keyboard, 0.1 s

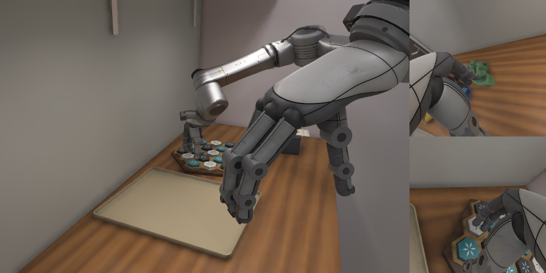R -23 447 1023, -1 100 0, -35 0 94, 57, tips 13 15 134, 26 87 136, 7 87 135, -11 43 71. L 92 163 293, 0 100 0, 95 0 32, 104, tips 9 10 133, 25 -112 135, 6 -113 135, -11 -113 131. Base. Camera 514, 2 36 93, 100 -4 0

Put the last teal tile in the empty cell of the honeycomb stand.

R> a10 r4 s10 z20 thumb -1 -4 0 index 0 4 0 middle 0 4 0
